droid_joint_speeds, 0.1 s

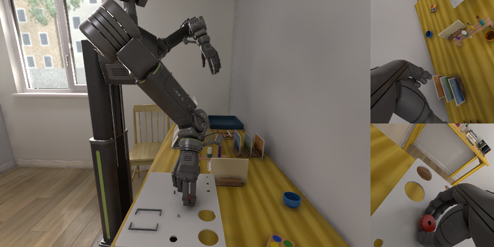R joints 85 60 -134 100 51 -74 150, 407 -440 101, -1 0 -100, 0 -100 0, 28, tips 13 19 105, 20 60 105, 5 59 105, -8 35 48, -18 35 44. L joints 132 37 -112 128 -84 69 -155, 403 102 439, 6 47 -88, -56 74 36, 81, tips 13 10 103, 18 -89 104, 3 -90 105, -11 -90 102, -24 -88 86. Torso joints 848. Base. Camera 472 -848 406, -19 95 -25, 98 19 0

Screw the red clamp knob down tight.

[-0.64, 0.78, 0.68, 0.25, -1.36, 1.02, -1.53, 0.65, 0.000, 0.000, 0.000, 0.000, 0.000, 0.000, 0.000, 0.000, 0.000, 0.000, 0.000, 0.035, 0.009, -0.020, 0.025, 0.00, 0.00, 0.00, -0.01, 0.01, 0.00, -0.02, 0.00, 0.000, 0.000, 0.000, 0.000, 0.000, 0.000, 0.000, 0.000, 0.000, 0.000, 0.000, 0.000, 0.000, 0.000, 0.000, -0.004, 0.000, 0.000, 0.00]
